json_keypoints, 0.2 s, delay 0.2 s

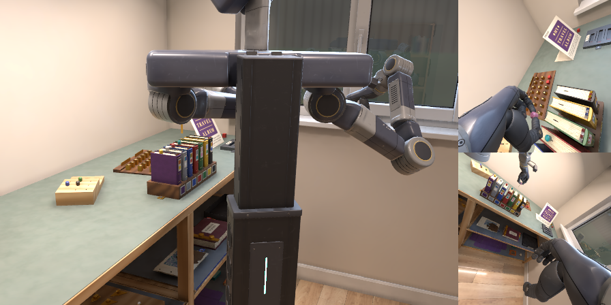R 323 -416 290, 14 0 -99, 78 62 11, 50, tips 15 14 124, 21 79 125, 4 79 125, -13 80 122, -27 82 109. L 600 170 229, 3 3 -100, -93 -37 -4, 3, tips 18 -34 106, 18 -58 108, 6 -45 63, -10 -42 56, -22 -42 51. Base. Camera -1059 224 590, 95 -14 -28, -14 -99 2
{"right": {"points": [306.9, -416.0, 408.9, 296.2, -437.5, 286.3, 350.6, -394.4, 293.8], "thumb": [14.5, 14.4, 124.0], "index": [20.9, 78.9, 125.3], "middle": [4.3, 79.5, 125.0], "ring": [-12.7, 80.3, 121.5], "little": [-27.2, 82.0, 109.2]}, "left": {"points": [596.7, 166.8, 349.4, 589.6, 165.7, 229.1, 610.6, 174.0, 229.9], "thumb": [17.7, -33.9, 106.0], "index": [18.3, -58.0, 108.2], "middle": [6.3, -44.8, 63.0], "ring": [-9.7, -42.2, 55.8], "little": [-21.9, -41.8, 50.5]}, "base": [0.0, 0.0, 0.000]}

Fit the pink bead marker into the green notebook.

{"right": {"points": [307.1, -415.6, 408.9, 296.2, -437.2, 286.2, 350.7, -394.0, 293.8], "thumb": [14.7, 14.1, 124.0], "index": [20.8, 79.6, 125.0], "middle": [4.3, 79.4, 124.8], "ring": [-12.8, 80.2, 121.5], "little": [-27.3, 82.4, 108.8]}, "left": {"points": [601.7, 157.3, 332.5, 596.5, 155.8, 212.2, 614.6, 164.3, 212.9], "thumb": [18.0, -39.5, 103.0], "index": [19.4, -52.0, 105.5], "middle": [6.3, -44.9, 63.0], "ring": [-9.8, -42.4, 55.7], "little": [-21.5, -41.8, 50.4]}, "base": [0.1, 0.1, 0.000]}
